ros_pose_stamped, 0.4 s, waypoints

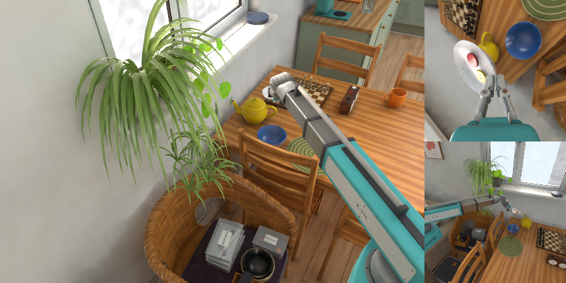R 647 -577 322, 27 -50 -82, -41 72 -57, 2. Camera 212 504 1194, 43 -57 -70, -84 -54 -7
pose: {position: {x: 0.6467, y: -0.5775, z: 0.3215}, orientation: {x: -0.242, y: 0.924, z: -0.288, w: 0.072}}
gripper: {position: 0.0023}

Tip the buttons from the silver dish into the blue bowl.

pose: {position: {x: 0.6469, y: -0.5777, z: 0.2766}, orientation: {x: -0.241, y: 0.920, z: -0.299, w: 0.074}}
gripper: {position: 0.0003}
